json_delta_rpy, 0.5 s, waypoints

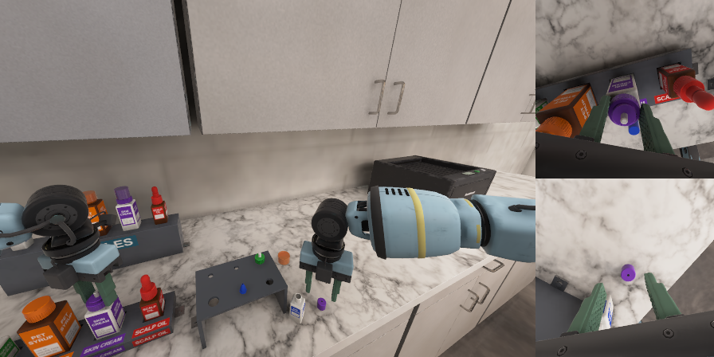R 522 -134 55, 0 0 -100, -37 -93 0, 51. L 464 350 113, 1 0 -100, -11 -99 0, 38. Base. Camera 199 0 472, 94 0 -34, 0 -100 0

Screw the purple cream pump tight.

{"right": {"position": {"x": -0.2, "y": 0.1, "z": 0.3}}, "left": {"position": {"x": -0.4, "y": 0.6, "z": -0.1}, "rotation": {"roll": 0.1, "pitch": 0.0, "yaw": -17.6}, "grip": 0.30}}
